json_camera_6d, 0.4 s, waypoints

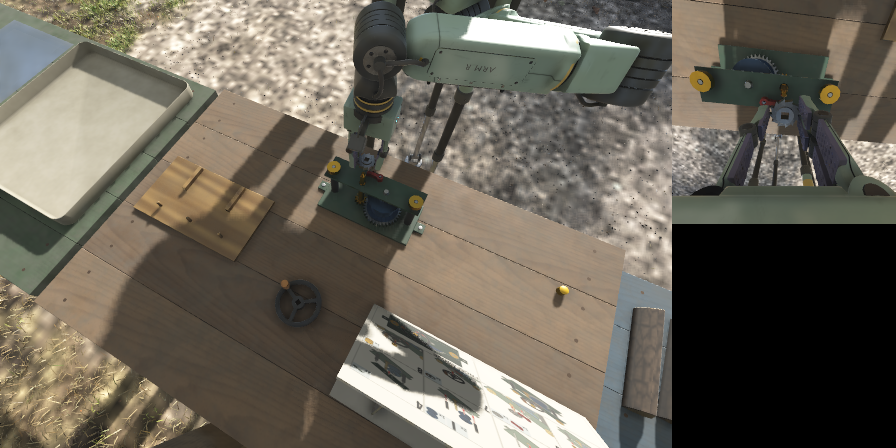R 63 -133 633, 3 42 91, -93 -33 18, 36. Base. Camera 1496, -2 -41 -91
{"arm": {"position": [0.063, -0.133, 0.633], "rotation": [-0.379, 0.845, -0.378, -0.925, -0.334, 0.181], "gripper": 0.036}, "base": [0.000, 0.000, 0.000]}

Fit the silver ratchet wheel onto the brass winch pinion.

{"arm": {"position": [0.056, -0.112, 0.632], "rotation": [-0.370, 0.847, -0.380, -0.929, -0.326, 0.178], "gripper": 0.000}, "base": [0.000, 0.000, 0.000]}
